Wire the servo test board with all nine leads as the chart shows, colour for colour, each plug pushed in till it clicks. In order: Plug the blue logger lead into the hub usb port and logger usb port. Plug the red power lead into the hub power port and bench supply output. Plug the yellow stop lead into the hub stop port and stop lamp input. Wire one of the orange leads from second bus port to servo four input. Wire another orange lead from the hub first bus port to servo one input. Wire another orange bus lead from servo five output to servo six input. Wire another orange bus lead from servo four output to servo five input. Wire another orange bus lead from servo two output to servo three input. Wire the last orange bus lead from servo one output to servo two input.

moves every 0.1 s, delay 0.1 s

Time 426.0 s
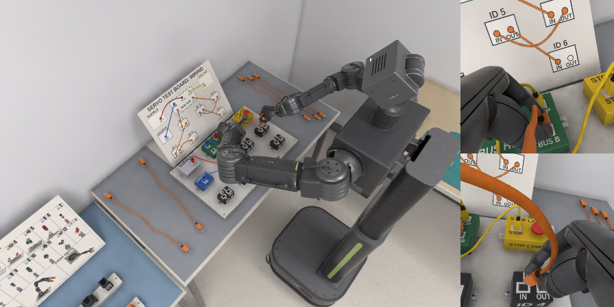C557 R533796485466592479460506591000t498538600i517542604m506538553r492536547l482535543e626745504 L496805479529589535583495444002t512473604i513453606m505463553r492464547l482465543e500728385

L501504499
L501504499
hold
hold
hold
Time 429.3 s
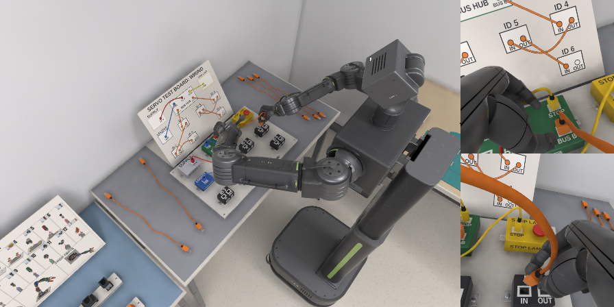C557 R531797485466592479459506591000t498538600i517542604m506538553r492536547l482535543e625745504 L493797473530589533581495441019t512482604i513437605m505464563r492466555l482467550e496720378

L536472459
L542478459
L538485466
L529490476e499497480
L518495486
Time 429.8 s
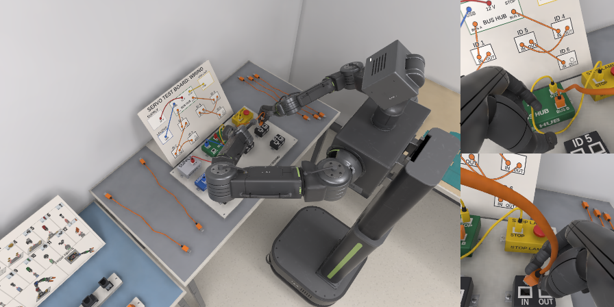C557 R531797485466592479459506591000t498538600i517542604m506538553r492536547l482535543e625745504 L504786458530589533581495441018t512482604i513439605m505464563r492466555l482467550e493715362

hold
hold
hold
hold
R501502499
R501505499499501500500
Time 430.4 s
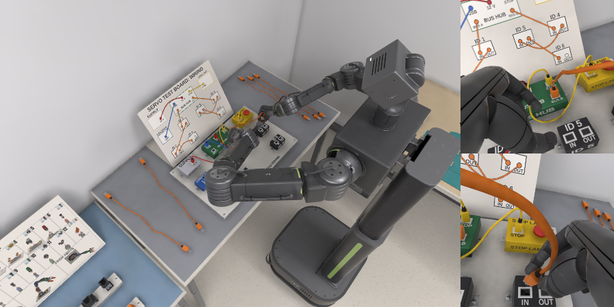C557 R531797485466592479459506591000t498538600i517542604m506538553r492536547l482535543e625745504 L509784454530589533581494441018t512482604i513439605m505464563r492466555l482467550e493714360

R501510499498503500500
R501514499498505499500
R501515499498505499500
R501514499
R501511499499502500500
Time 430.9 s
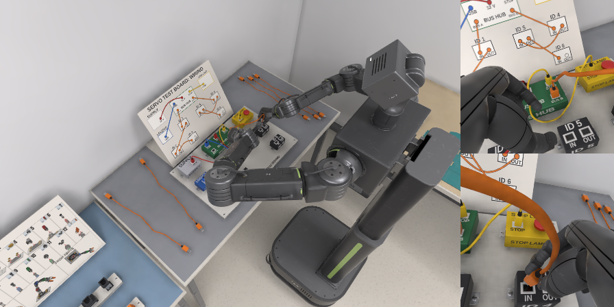C557 R531801485466591478462508592000t498538600i517542604m506538553r492536547l482535543e624747502 L509784454530589533581494441018t512482604i513439605m505464563r492466555l482467550e493714360

R500509499
R501508500
R501509500
R500510500
R500510499
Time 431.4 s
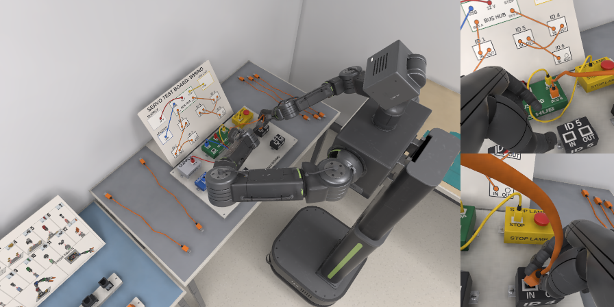C557 R531803485465591478464508593000t497539600i517540603m506538553r492536547l482535543e624749501 L509784454530589533581495441018t512482604i513439605m505464563r492466555l482467550e493714360

hold
hold
hold
Ri500491496
hold
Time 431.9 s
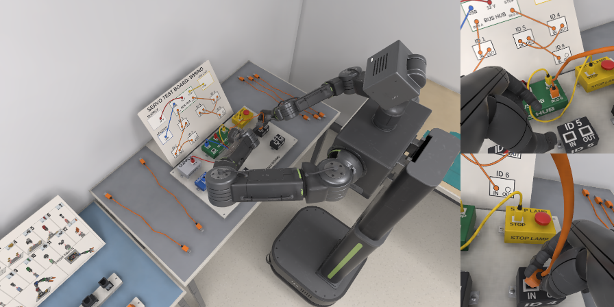C557 R531804485465591478464508593000t496539600i517538602m506538553r492536547l482535543e624749501 L509784454530589533581494441018t512482604i513439605m505464563r492466555l482467550e493714360

hold
R502507499
R502506499
R502505499
R502504499
R502503499
R502500499
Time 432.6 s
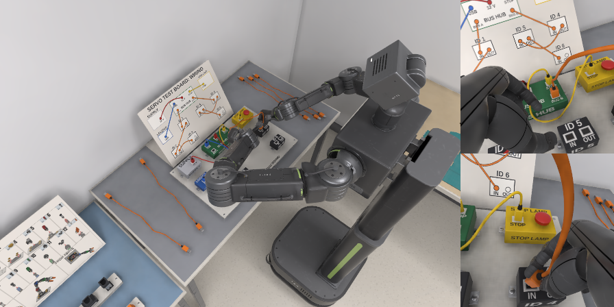C557 R531804485465591478464508593000t496539600i516538602m506538553r492536547l482535543e624749501 L509784454530589533581494441018t512482604i513439605m505464563r492466555l482467550e493714360

R501496499e497495503
R501492499
R501489500
R501488500
R501490500
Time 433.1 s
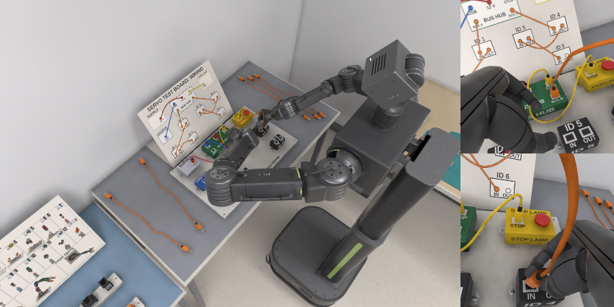C557 R531802485465591478464509593000t496539600i516539603m506538553r492536547l482535543e624748502 L509785454530589533581494441018t512482604i513439605m505464563r492466555l482467550e493714360

hold
hold
hold
hold
R500501499499500498500
R499504499498501496500
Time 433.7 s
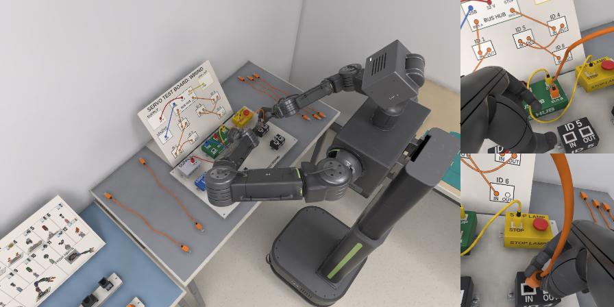C557 R531800485465591478464509593000t496539600i516539603m506538553r492536547l482535543e624747503 L509784454530589533581494441018t512482604i513439605m505464563r492466555l482467550e493714360

R498507500497501494500
R498509500497501494500
R499509500498501495500
R501507500499502497500
R501505500499504498500
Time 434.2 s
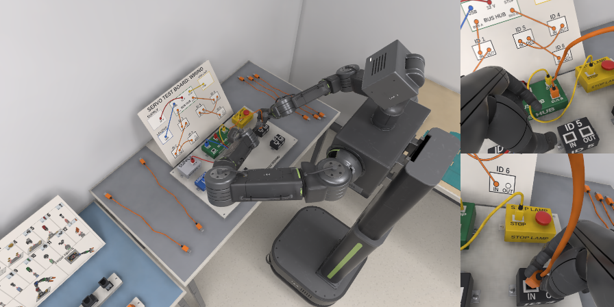C557 R530803485471593475466514593000t496539600i516539603m506538553r492536547l482535543e621747502 L509785454530589533581494441018t512482604i513439605m505464563r492466555l482467550e493714360

R501502499499505500500
R501501499500506500500
R501502500500506500500
R501502500
R501502500500500500500
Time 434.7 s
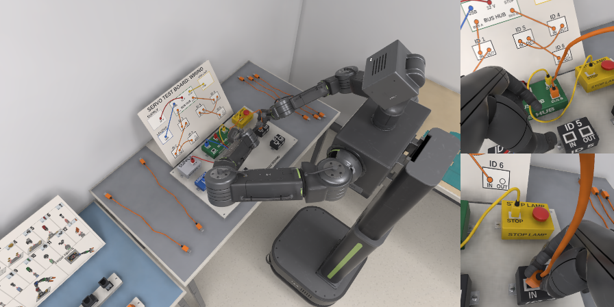C557 R530804485471593476472516595000t496539600i516538603m506538553r492536547l482535543e620748501 L509784454530589533581494441018t512482604i513439605m505464563r492466555l482467550e493714360

R501502499500497500500
R501502500500494500500
R501502500500493500500
R501502500500493500500
R501502499500493500500
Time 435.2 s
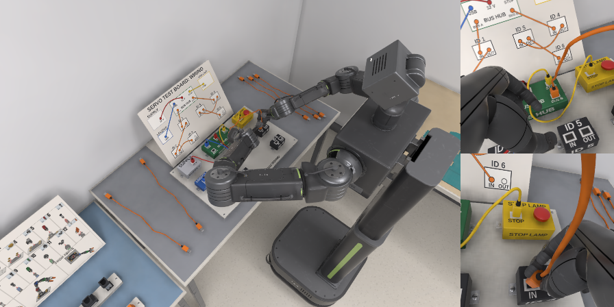C557 R530804485472593475469516594000t496539600i516538603m506538553r492536547l482535543e620748501 L509784454530589533581494441018t512482604i513439605m505464563r492466555l482467550e493714360

R501502499500492500500
R501502499500493500500
R501502500500494500500
hold
R501502500500500500500
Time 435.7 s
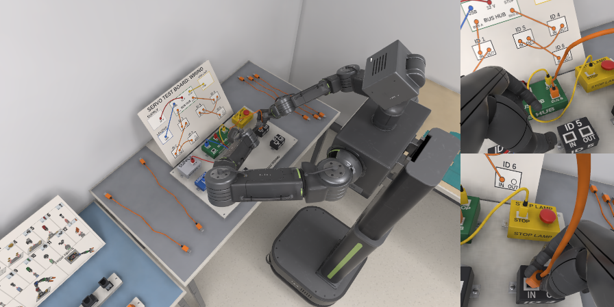C557 R530804485474593473460516590000t496539600i516538603m506538553r492536547l482535543e621747502 L509784454530589533581494441018t512482604i513439605m505464563r492466555l482467550e493714360

R501503500500503500500
R501503499500506500500e496501498
R501503500500507500500
R501503500500507500500
R501503500500507500500
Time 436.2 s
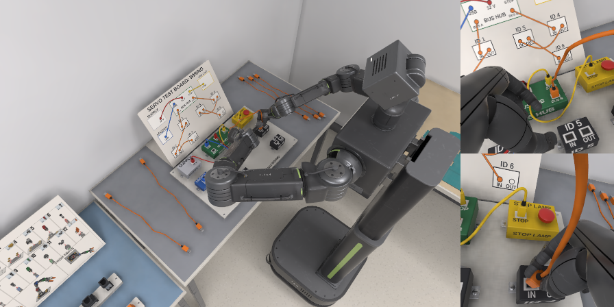C557 R530804485473593474464516592000t496539600i516538602m506538553r492536547l482535543e621747502 L509784454530589533581494441018t512482604i513439605m505464563r492466555l482467550e493714360

R501503500500507500500
R501503500500507500500
R501503500500506500500
R501503500500503500500
R501503499500499500500
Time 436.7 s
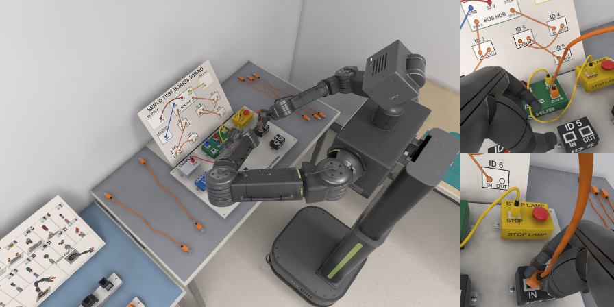C557 R530804485471593476472516595000t496539600i516538602m506538553r492536547l482535543e620748501 L509784454530589533581494441018t512482604i513439605m505464563r492466555l482467550e493714360

R501503499500496500500
R501504500500494500500
R501505500500494500500
R501506500500495500500
hold
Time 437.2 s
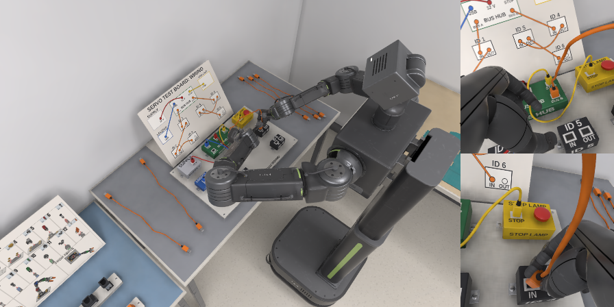C557 R530804485472593475469515594000t496539600i516538602m506538553r492536547l482535543e620748501 L509784454530589533581494441018t512482604i513439605m505464563r492466555l482467550e493714360

R501507500
hold
hold
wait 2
R501506499
hold
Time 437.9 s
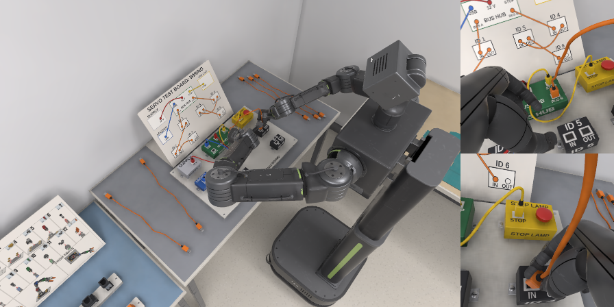C557 R530804485472593475466515593000t496539600i516537602m506538553r492536547l482535543e621748501 L509784454530589533581494441018t512482604i513439605m505464563r492466555l482467550e493714360

R501505499
R501504499
R501502499
R501501499
R501500499500498500500
R501500499500496500500
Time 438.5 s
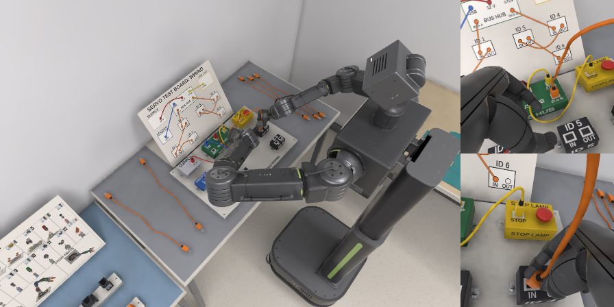C557 R530804485472593475466515593000t496539600i516537602m506538553r492536547l482535543e621748501 L509785454530589533581494441018t512482604i513439605m505464563r492466555l482467550e493714360

R501500499500493500500
R501500499500492500500
R501500499500492500500
R501500500500493500500
R501501500500496500500
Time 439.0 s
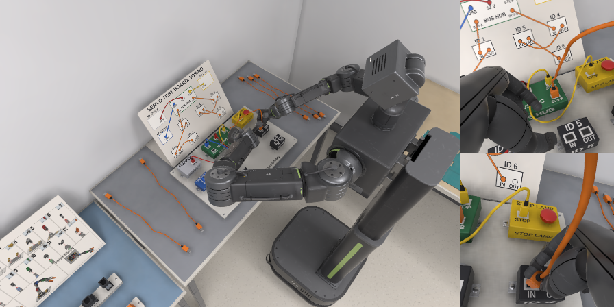C557 R530804485475593473459515590000t496539600i516537602m506538553r492536547l482535543e622747502 L509784454530589533581494441018t512482604i513439605m505464563r492466555l482467550e493714360

R501501500500500500500
R501501499500503500500
R501501499500506500500
R501501499500508500500
R501501500500509500500e495502497
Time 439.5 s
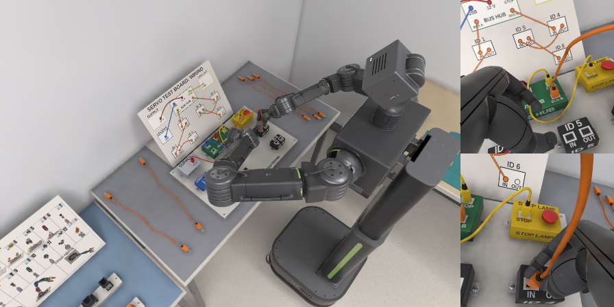C557 R530804485475593472458515590000t496539600i516537602m506538553r492536547l482535543e622747502 L509784454530589533581494441018t512482604i513439605m505464563r492466555l482467550e493714360

R501501500500509500500
R501501500500509500500
R501501500500509500500
R501501500500509500500
R501501500500509500500
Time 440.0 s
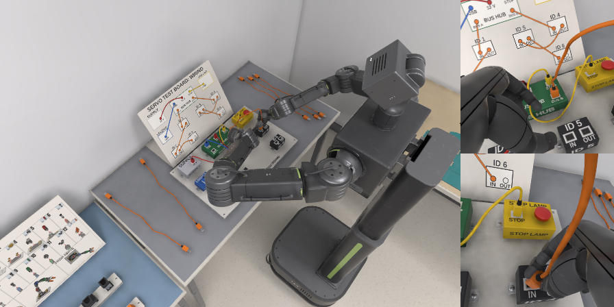C557 R530804485472593475469516594000t495539600i516537602m506538553r492536547l482535543e620748501 L509784454530589533581494441018t512482604i513439605m505464563r492466555l482467550e493714360

R501501500500508500500
R501501499500507500500
hold
R501501499500500500500
R501501500500496500500
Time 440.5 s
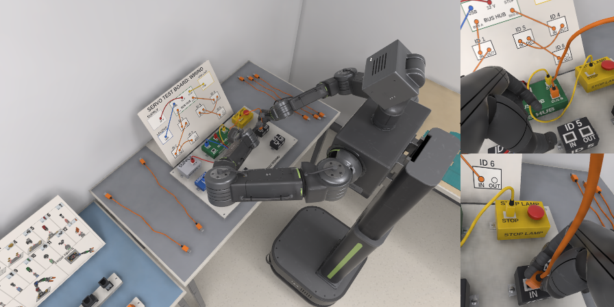C557 R530804485470593478479516597000t495539600i516537602m506538553r492536547l482535543e619749499 L509784454530589533581494441018t512482604i513439605m505464563r492466555l482467550e493714360

R501501500500494500500
R500502499500492500500
R500502499500492500500
R500502499500491500500
R501502500500491501500
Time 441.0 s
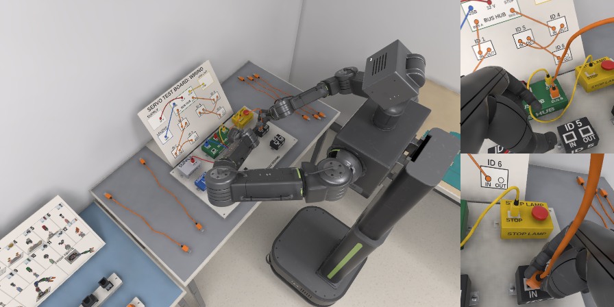C557 R530804485472593476472516595000t495539600i516537602m506538553r492536547l482535543e620748500 L509784454530589533581494441018t512482604i513439605m505464563r492466555l482467550e493714360

R501502500500491500500
R501502499500492500500
R500502499500492500500e501495504
R500502500500492500500
R500502500500493500500
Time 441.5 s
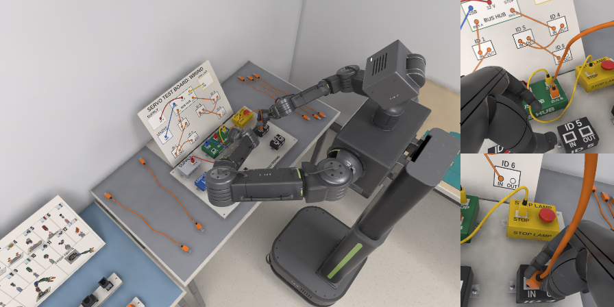C557 R530804485474593473461515591000t495539600i516537602m506538553r492536547l482535543e621747502 L509784454530589533581494441018t512482604i513439605m505464563r492466555l482467550e493714360

hold
R501502500499500500500
R501502500500504500500
R501502500500507501500
R501503499500508501500
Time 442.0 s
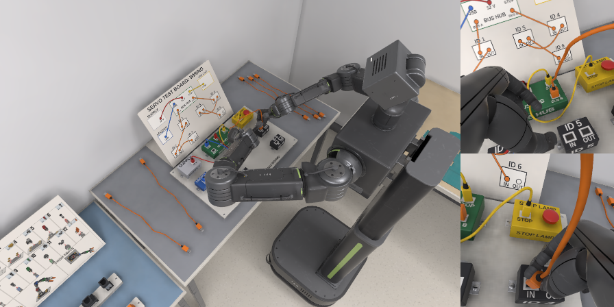C557 R530804485476593472457516589000t495539599i516537602m506538553r492536547l482535543e622746503 L509784454530589533581494441018t512482604i513439605m505464563r492466555l482467550e493714360

R501503499500508500500
R501504500500507500500
R500505500500505500500
hold
R501506499
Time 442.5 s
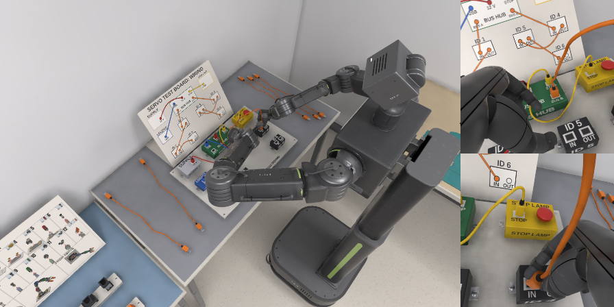C557 R530804485473593475466515593000t495539599i516536601m506538553r492536547l482535543e621748501 L509784454530589533581494441018t512482604i513439605m505464563r492466555l482467550e493714360

hold
hold
hold
R500505500
hold
R500504500
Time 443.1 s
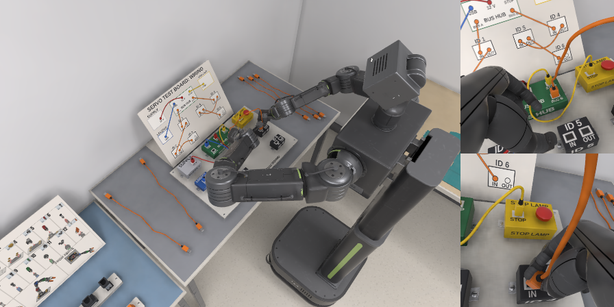C557 R530804485472593475467515593000t495539599i516536601m506538553r492536547l482535543e621748501 L509784454530589533581494441018t512482604i513439605m505464563r492466555l482467550e493714360

R501502499
R501501499
R501498499
R501494499
R501490499
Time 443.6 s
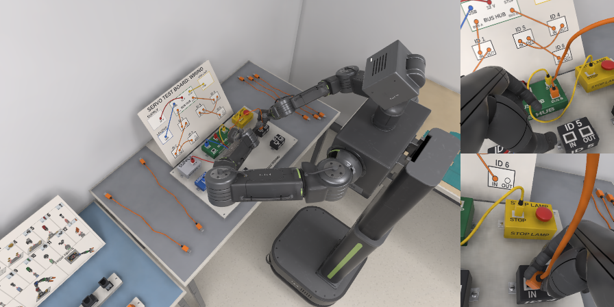C557 R530804485472593475467515593000t495539599i516536601m506538553r492536547l482535543e621748501 L509785454530589533581494441018t512482604i513439605m505464563r492466555l482467550e493714360

R501487499
R501488499
R501491500
hold
hold
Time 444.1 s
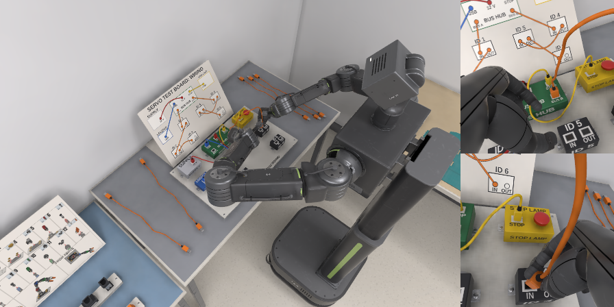C557 R530800485472593475467515593000t495539599i516536602m506538553r492536547l482535543e621747502 L509784454530589533581494441018t512482604i513439605m505464563r492466555l482467550e493714360

hold
R501499499
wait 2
R501499499501498500500
R501498499502495500500e499494503
R501497499503489500500
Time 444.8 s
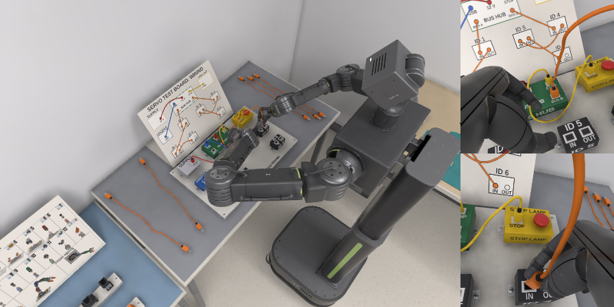C557 R530800485473593475466515593000t495539599i516536602m506538553r492536547l482535543e621747502 L509784454530589533581494441018t512482604i513439605m505464563r492466555l482467550e493714360

R500496499505484500500
R500496499506479500500
R500496498506477500500
R501496498506476499500
R501495498507476500500
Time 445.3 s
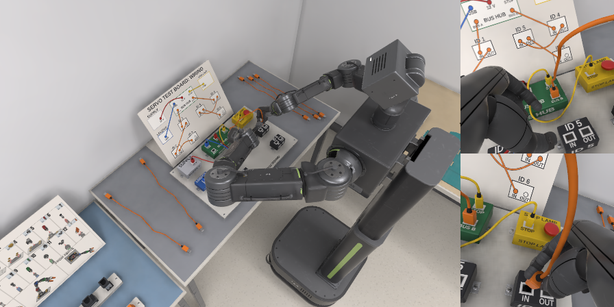C557 R530799485479595475444509582000t495539599i516536602m506538553r492536547l482535543e622743504 L509785454530589533581494441018t512482604i513439605m505464563r492466555l482467550e493714360

R501495498507477500500
R501496497506478500500
R500496498505483500500
R501497498503487500500e499490505
R501498499502492500500
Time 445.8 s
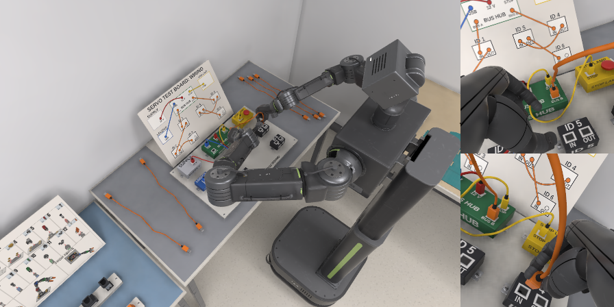C557 R530797484487597479422503563000t495539599i516536602m506538553r492536547l482535543e624739507 L509785454530589533581494441018t512482604i513439605m505464563r492466555l482467550e493714360

hold
hold
hold
R501502499
R500505499
R500510499
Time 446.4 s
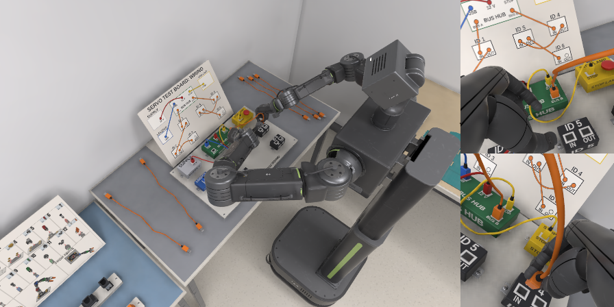C557 R530797484488597479419502559000t495539599i516536602m506538553r492536547l482535543e624737508 L509784454530589533581494441018t512482604i513439605m505464563r492466555l482467550e493714360

R500514500
R501515500
R501513500
R501510500500499500500
R501506500500498500500
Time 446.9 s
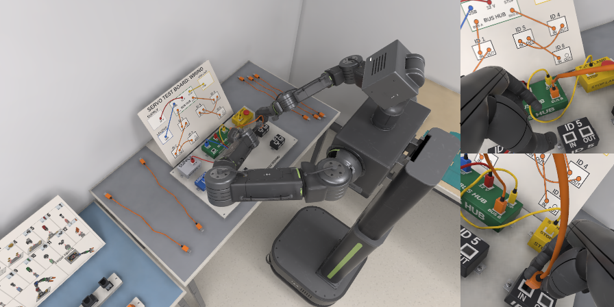C557 R530802484488597479419502559000t495539599i516536602m506538553r492536547l482535543e623740506 L509785454530589533581494441018t512482604i513439605m505464563r492466555l482467550e493714360

R501504499500496500500
R501502499500495500500
R501501499500494500500
R501500499500495500500
R501500500
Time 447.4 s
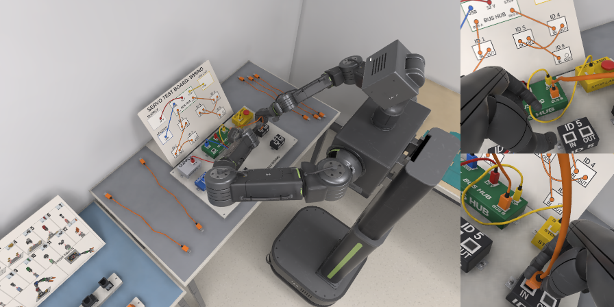C557 R530804484489597479416503555000t495539599i516536602m506538553r492536547l482535543e623740506 L509784454530589533581494441018t512482604i513439605m505464563r492466555l482467550e493714360

R501500500500500501500
R501500500500503501500
R501500500500505500500
R500500500500506500500
R500500499500507500500
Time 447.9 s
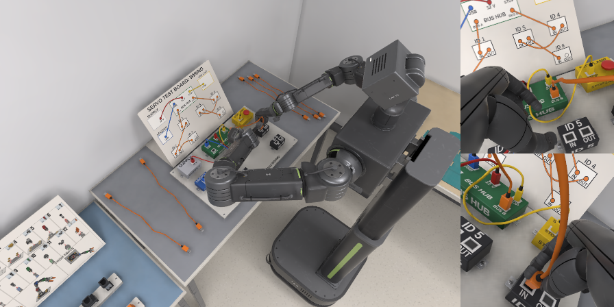C557 R530804484488597479416502555000t495539599i516536602m506538553r492536547l482535543e624740506 L509785454530589533581494441018t512482604i513439605m505464563r492466555l482467550e493714360

R501500499500507500500
R501501500500507500500
R501501500500507500500
R500501500500506500500
hold
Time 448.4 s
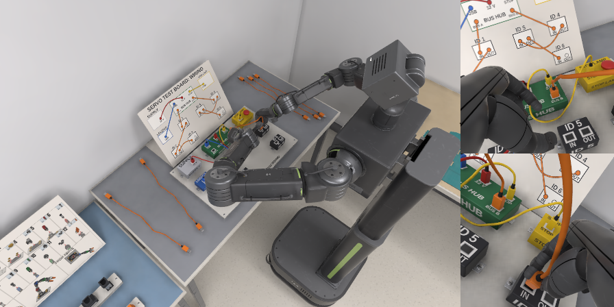C557 R530804484487597480422502562000t495539599i516536602m506538553r492536547l482535543e623742505 L509784454530589533581494441018t512482604i513439605m505464563r492466555l482467550e493714360

hold
R501501499500499500500
R501501499500497500500
R501501499500495500500
R501501499500494500500
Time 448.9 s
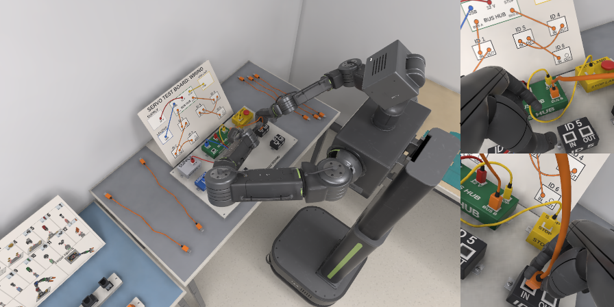C557 R530804484486597480423502564000t495539599i516536602m506538553r492536547l482535543e623742505 L509784454530589533581494441018t512482604i513439605m505464563r492466555l482467550e493714360

R501501499500493500500
R501501500500492500500
R501501500500492500500
R501501500500493500500e499493503
R501502500500494500500
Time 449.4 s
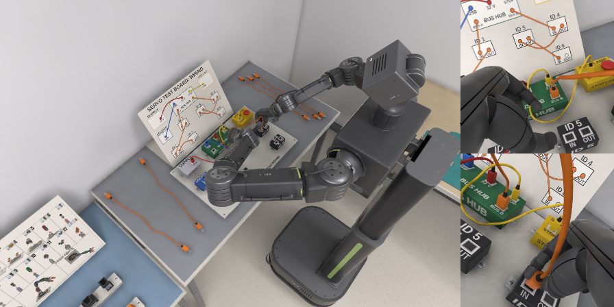C557 R530804484488597479418502557000t495539599i516536602m506538553r492536547l482535543e624741506 L509784454530589533581494441018t512482604i513439605m505464563r492466555l482467550e493714360

hold
R501502499500499500500
R500502500500502500500
R500502500499504500500
R500502500500505500500
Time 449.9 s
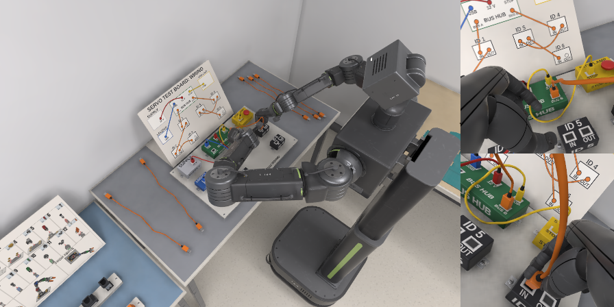C557 R530804484489597479415502553000t495539599i516536602m506538553r492536547l482535543e623740507 L509784454530589533581494441018t512482604i513439605m505464563r492466555l482467550e493714360

R501503500500505500500
R501504499500504500500
R501505499500503500500
R501506499
hold
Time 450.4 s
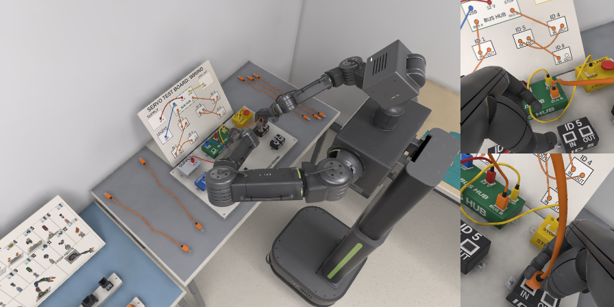C557 R530804484488597479419502558000t495539599i516536601m506538553r492536547l482535543e623741506 L509784454530589533581494441018t512482604i513439605m505464563r492466555l482467550e493714360

hold
hold
Rt519522491i502486490
Rt520526487i503482487
Rt521527487i504482487
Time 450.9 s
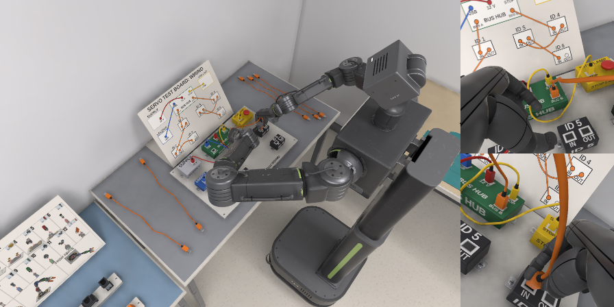C557 R530805484488597480419502559000t495541599i516534600m506538553r492536547l482535543e623741506 L509784454530589533581494441018t512482604i513439605m505464563r492466555l482467550e493714360

R501504500t521524488i503485489
R501504500i503488491
R501505500
R501506500t520517493i502491493
R501507500
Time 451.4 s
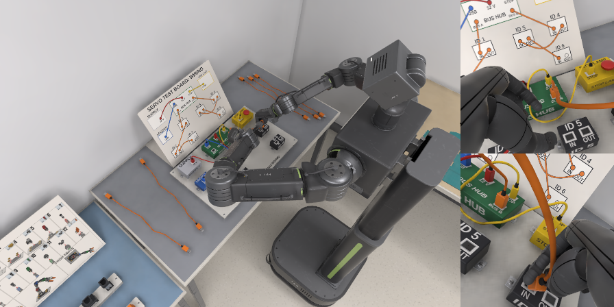C557 R530805484487597480419502559000t496549594i517528596m506539552r492536547l482535543e623741506 L509784454530589533581495441018t512482604i513439605m505464563r492466555l482467550e493714360

R501507500
hold
R501507499499500500500
hold
hold
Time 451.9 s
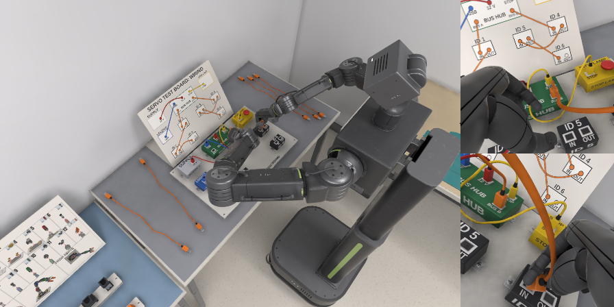C557 R530805484487597480419502559000t497549595i517527596m505540553r492536547l482535543e623741506 L509784454530589533581495441018t512482604i513439605m505464563r492466555l482467550e493714360

Rt517513495i501493495
R500506499t517511497i501496497
Rt517509499i501498499
R500505499t516507500i500499500
R501503499t517507500i500500501
R501502499
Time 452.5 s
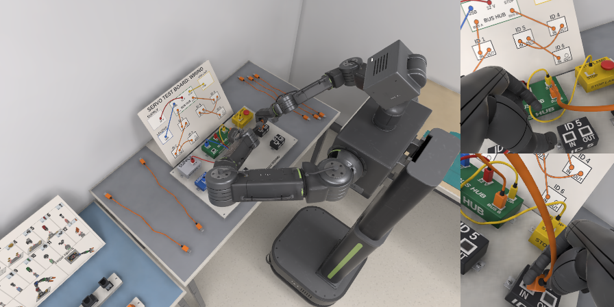C557 R530805484487597479419502559000t496547596i517528597m505539553r492536547l482535543e623741506 L509784454530589533581495441018t512482604i513439605m505464563r492466555l482467550e493714360

R501498499t517507499i500500499
R501494499t517507499
R501490500i500499499
R501487500t517508499
R501488500
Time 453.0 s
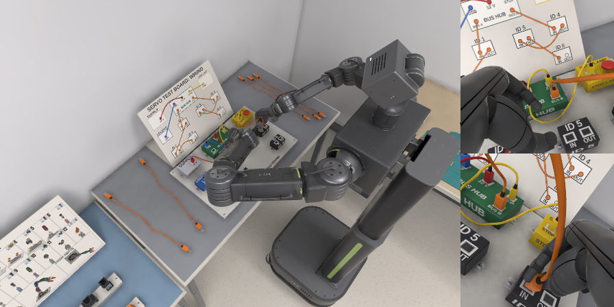C557 R530804484488597479419503559000t496544598i516532599m506539553r492536547l482535543e624741506 L509785454530589533581494441018t512482604i513439605m505464563r492466555l482467550e493714360

R501491499
hold
R501497499
hold
hold
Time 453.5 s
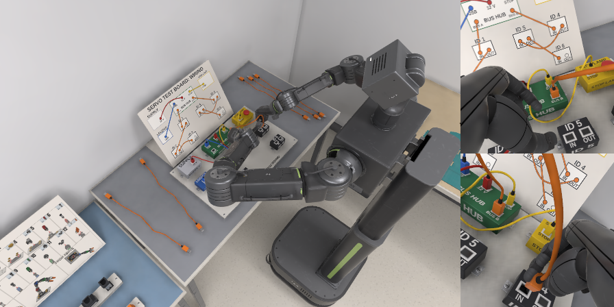C557 R530801484487597479419502559000t495544598i516533600m506539553r492536547l482535543e624740507 L509784454530589533581494441018t512482604i513439605m505464563r492466555l482467550e493714360

hold
R501499500500497500500
R500499499500494499500
R500498499501489498500
R500498499501484497500e494487505
R500498499501480497500
